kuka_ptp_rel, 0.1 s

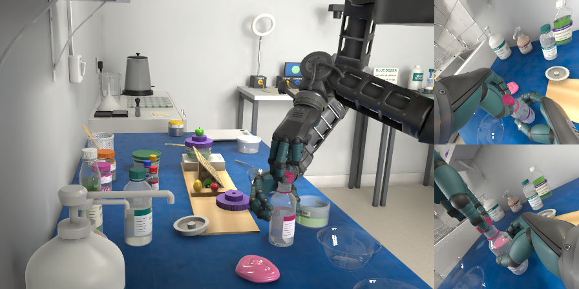R joints -11 23 -44 89 135 -15 -55, 315 53 76, -9 93 -36, 99 11 4, 44, tips 16 16 124, 22 75 126, 4 74 125, -12 71 121. L joints -8 6 -51 115 -42 -108 87, 314 57 153, 0 0 -100, -67 -75 0, 25, tips 15 -29 124, 23 -68 125, 7 -70 125, -10 -43 56. Torso joints 494. Base. Camera 584 889 433, -15 -96 -25, -99 14 3

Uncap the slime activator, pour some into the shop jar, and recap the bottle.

R: GRIP(28.8)
L: PTP_REL {A1 -0.13, A2 0.04, A3 0.01, A4 -0.27, A5 0.00, A6 0.29, A7 0.24}
L: GRIP(10.0)
